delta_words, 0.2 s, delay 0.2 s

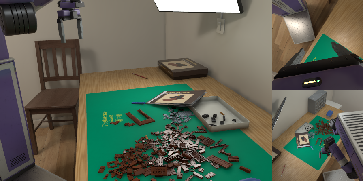R -341 197 1365, 1 100 0, 56 0 83, 110. Camera 528, -2 34 94, 100 4 0

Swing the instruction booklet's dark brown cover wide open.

R right 13 down 4 near 7 tipaway 1 cw 3 tipright 1
